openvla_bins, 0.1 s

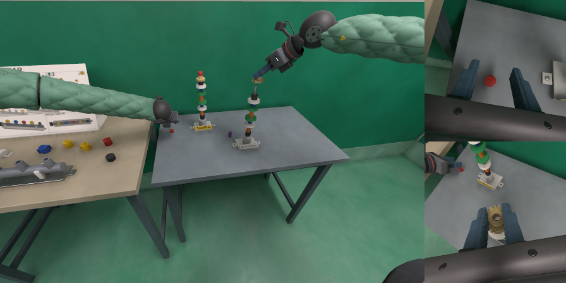R 177 -255 621, -54 25 80, 63 -50 59, 20. L -226 -104 873, -7 10 99, 99 -7 8, 45. Camera 545, 0 -77 -64

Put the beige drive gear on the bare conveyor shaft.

127 130 128 128 128 128 21 128 128 128 128 128 128 103
